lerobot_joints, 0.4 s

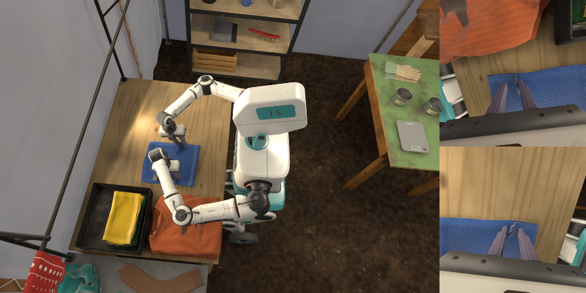R joints 71 33 -75 91 -92 103 149, 423 -157 845, -27 1 -96, -96 2 27, 32. L joints 73 14 -79 79 -93 101 153, 426 42 844, -27 2 -96, 96 -4 -28, 32. Torso joints 338. Base. Camera 247 587 2304, -2 -46 -89, -100 -6 6
{"right_j1.pos": 70.8, "right_j2.pos": 33.1, "right_j3.pos": -75.3, "right_j4.pos": 90.8, "right_j5.pos": -92.4, "right_j6.pos": 102.5, "right_j7.pos": 148.5, "right_grip.pos": 25, "left_j1.pos": 73.5, "left_j2.pos": 13.9, "left_j3.pos": -79.0, "left_j4.pos": 79.1, "left_j5.pos": -93.0, "left_j6.pos": 101.4, "left_j7.pos": 152.6, "left_grip.pos": 25, "t1.pos": 338.2, "forward.pos": 0.0, "left.pos": 0.0, "turn_left.pos": 0.0}

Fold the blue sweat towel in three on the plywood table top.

{"right_j1.pos": 74.7, "right_j2.pos": 33.0, "right_j3.pos": -76.3, "right_j4.pos": 90.4, "right_j5.pos": -91.8, "right_j6.pos": 102.0, "right_j7.pos": 148.3, "right_grip.pos": 28, "left_j1.pos": 76.5, "left_j2.pos": 13.5, "left_j3.pos": -78.6, "left_j4.pos": 78.2, "left_j5.pos": -93.2, "left_j6.pos": 101.7, "left_j7.pos": 152.1, "left_grip.pos": 27, "t1.pos": 337.6, "forward.pos": 0.0, "left.pos": 0.0, "turn_left.pos": 0.0}
